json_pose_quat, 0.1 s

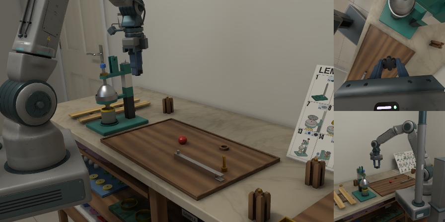R 436 296 249, 0 0 -100, 64 77 0, 35. Camera 77 -929 486, 34 89 -30, 93 -37 -6
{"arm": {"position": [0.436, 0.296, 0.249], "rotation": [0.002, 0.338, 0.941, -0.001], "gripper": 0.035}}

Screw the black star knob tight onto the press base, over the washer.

{"arm": {"position": [0.438, 0.355, 0.277], "rotation": [-0.001, 0.225, 0.974, 0.002], "gripper": 0.027}}
